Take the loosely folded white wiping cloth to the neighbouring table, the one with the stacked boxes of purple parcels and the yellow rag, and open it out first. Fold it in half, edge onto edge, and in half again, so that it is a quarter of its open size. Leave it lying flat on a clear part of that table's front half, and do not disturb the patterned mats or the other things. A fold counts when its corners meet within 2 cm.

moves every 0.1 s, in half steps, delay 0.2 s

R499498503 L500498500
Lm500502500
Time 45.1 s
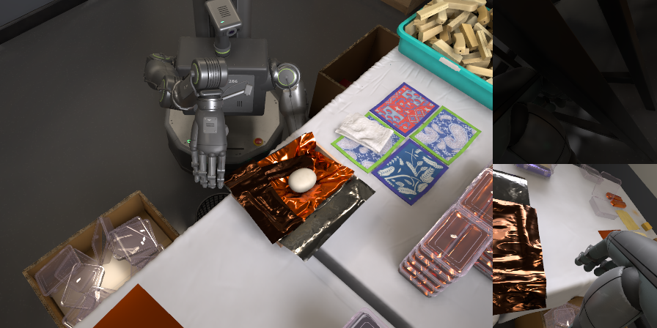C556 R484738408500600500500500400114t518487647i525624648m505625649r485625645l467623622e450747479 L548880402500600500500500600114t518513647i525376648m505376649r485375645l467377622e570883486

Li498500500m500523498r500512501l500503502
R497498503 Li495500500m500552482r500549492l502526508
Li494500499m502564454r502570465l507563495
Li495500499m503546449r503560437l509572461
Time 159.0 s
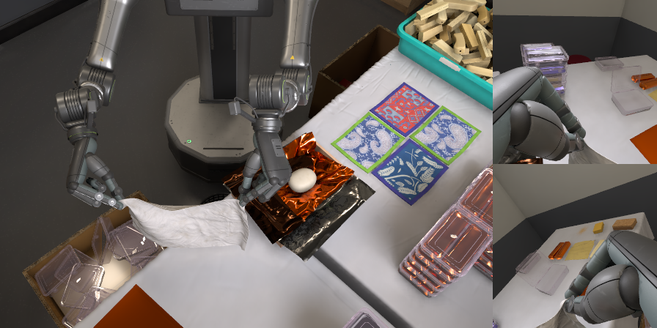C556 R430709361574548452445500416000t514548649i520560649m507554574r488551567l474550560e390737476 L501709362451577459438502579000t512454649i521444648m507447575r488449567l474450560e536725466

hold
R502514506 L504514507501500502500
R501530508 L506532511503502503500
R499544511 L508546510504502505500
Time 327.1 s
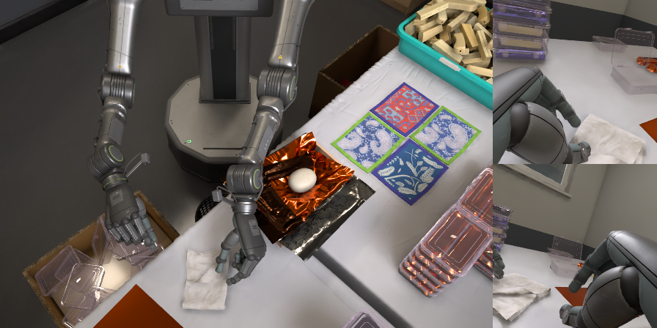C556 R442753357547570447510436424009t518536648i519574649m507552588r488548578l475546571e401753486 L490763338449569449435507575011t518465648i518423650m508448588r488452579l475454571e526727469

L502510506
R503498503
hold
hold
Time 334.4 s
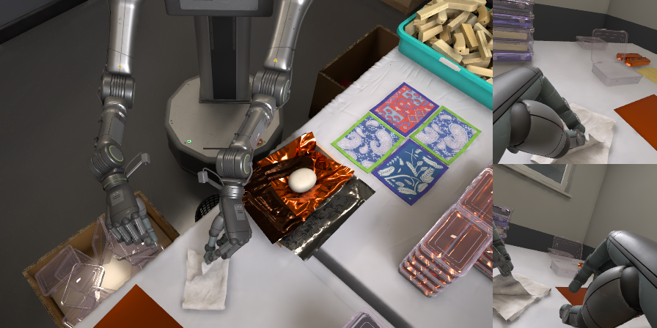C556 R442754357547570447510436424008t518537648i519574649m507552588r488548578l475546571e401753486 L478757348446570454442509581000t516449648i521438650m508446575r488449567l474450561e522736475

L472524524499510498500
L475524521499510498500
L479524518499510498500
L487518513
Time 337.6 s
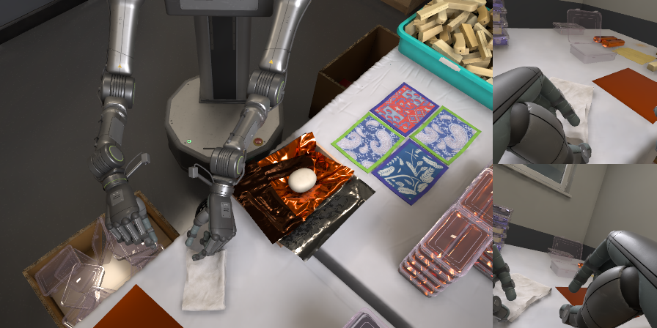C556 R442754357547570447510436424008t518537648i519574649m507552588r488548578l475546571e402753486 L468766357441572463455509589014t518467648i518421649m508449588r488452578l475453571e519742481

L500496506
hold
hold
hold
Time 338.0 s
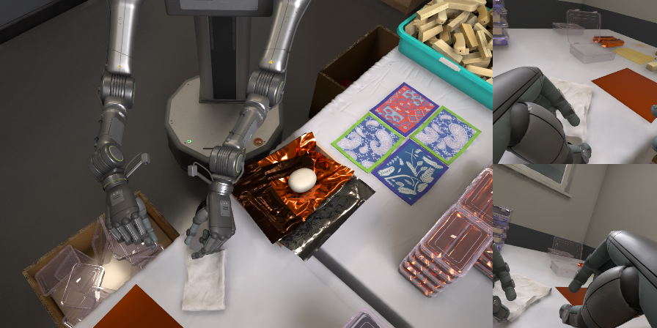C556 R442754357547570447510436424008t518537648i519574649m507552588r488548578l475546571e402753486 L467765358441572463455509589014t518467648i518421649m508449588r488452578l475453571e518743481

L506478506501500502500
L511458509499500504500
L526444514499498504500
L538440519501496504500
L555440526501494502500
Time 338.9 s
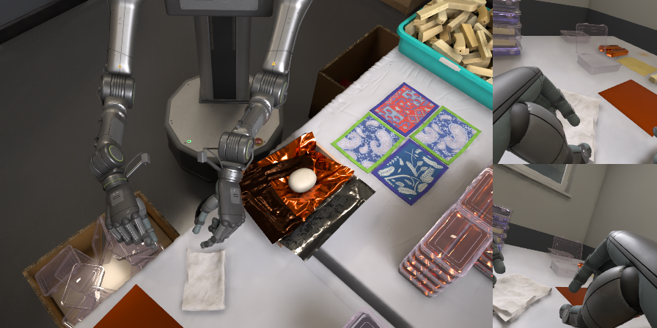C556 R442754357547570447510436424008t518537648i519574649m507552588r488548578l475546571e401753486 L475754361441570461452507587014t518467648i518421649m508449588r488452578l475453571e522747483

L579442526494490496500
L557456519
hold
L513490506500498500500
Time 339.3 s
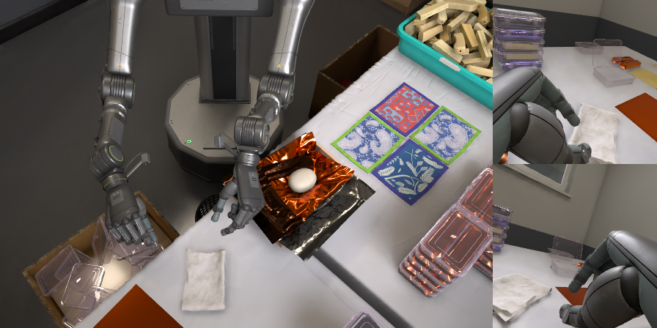C556 R442754357547570447510436424008t518537648i519574649m507552588r488548578l475546571e401753486 L488744366444570456447510584014t518467648i518421649m508449588r488452578l475453571e527751485

hold
hold
hold
R505484528497496497500 L515480518497494499500
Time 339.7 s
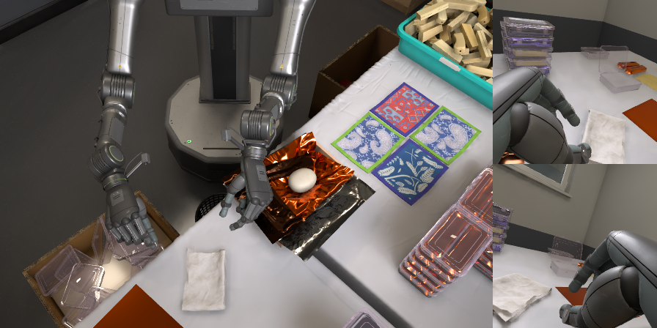C556 R442754357547570447510436424008t518537648i519574649m507552588r488548578l475546571e401753486 L492741367445570454445511583014t518467648i518421649m508449588r488452578l475453571e529751485

R508472554492494496500 L529462535496488499500
R510464579489492493500 L541448547494484500500
R512460591489492493500 L546444554494482500500
R512462593491490492500 L548446554494482502500
R512462593491490492500 L548446554494482502500
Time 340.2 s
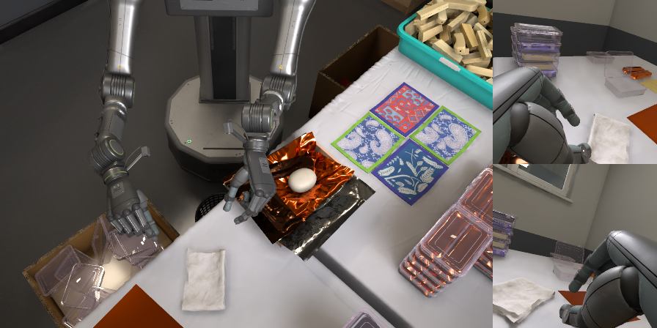C556 R443750365550567446510433427008t518537648i519574649m507552588r488548578l475546571e399759493 L496736372448569449440513579014t518467648i518421649m508449588r488452578l475453571e529754488

R512464593492490494500 L545446552494482502500
R514464590492492494500 L543448551494484502500
R510474566 L532462538496488501500
R506484538497496497500
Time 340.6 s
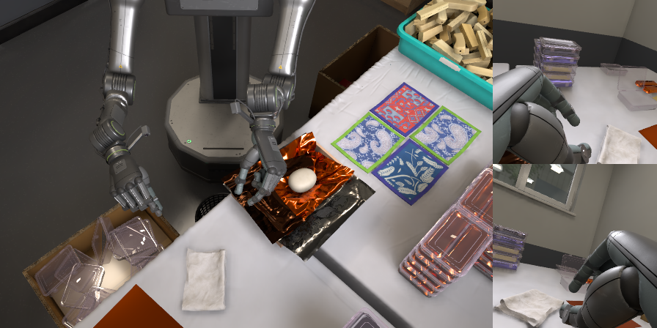C556 R445744378555563445511429430008t518537648i519574649m507552588r488548578l475546571e398765500 L503728379453567443433515573014t518467648i518421649m508449588r488452578l475453571e529756490

hold
hold
hold
L501496504
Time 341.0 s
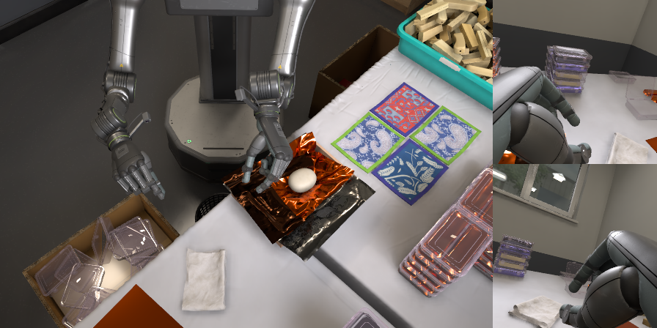C556 R446741386557561445511427432008t518537648i519574649m507552588r488548578l475546571e397768505 L507724383455566439429516569014t518467648i518421649m508449588r488452578l475453571e528757491

hold
hold
R503498503
hold
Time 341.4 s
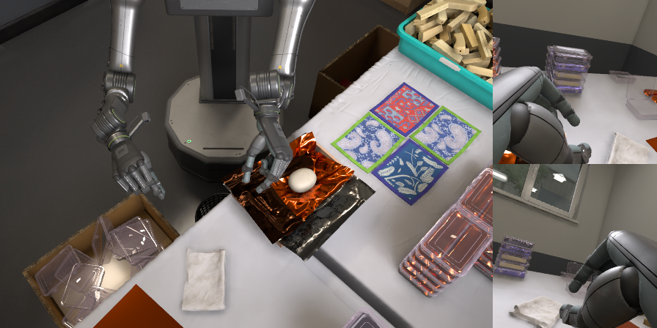C556 R446741386557561445511427432008t518537648i519574649m507552588r488548578l475546571e397768505 L507724383455566439429516569014t518467648i518421649m508449588r488452578l475453571e528757491

R503496503
hold
hold
hold
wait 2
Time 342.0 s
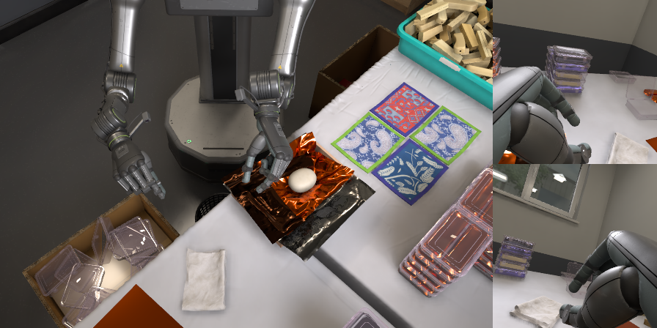C556 R446741386557561445511427432008t518537648i519574649m507552588r488548578l475546571e397768505 L507724383455566439429516569014t518467648i518421649m508449588r488452578l475453571e528757491

hold
hold
hold
hold
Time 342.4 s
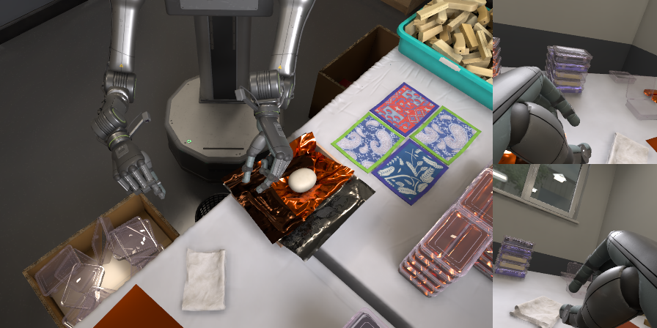C556 R446741386557561445511427432008t518537648i519574649m507552588r488548578l475546571e397768505 L507724383455566439429516569014t518467648i518421649m508449588r488452578l475453571e528757491

done
